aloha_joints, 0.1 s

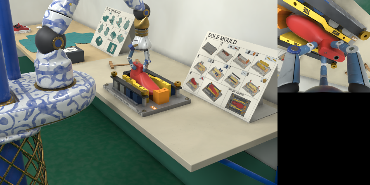R joints -13 29 -7 111 6 41 -87, 481 52 952, -2 0 -100, 2 100 0, 42, tips 0 -28 146, 26 15 147, -26 14 146. Torso joints 591. Base. Camera -317 -1254 1487, 47 79 -40, 85 -52 -1
[-0.223, 0.507, -0.129, 1.943, 0.104, 0.718, -1.520, 0.30, 0.000, -0.028, 0.146, 0.026, 0.015, 0.147, -0.026, 0.014, 0.146, 0.591, 0.000, 0.000, 0.000]

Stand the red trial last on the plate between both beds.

[-0.224, 0.497, -0.130, 1.942, 0.101, 0.730, -1.518, 0.30, 0.000, -0.029, 0.147, 0.025, 0.015, 0.147, -0.025, 0.014, 0.146, 0.591, 0.000, 0.000, 0.000]
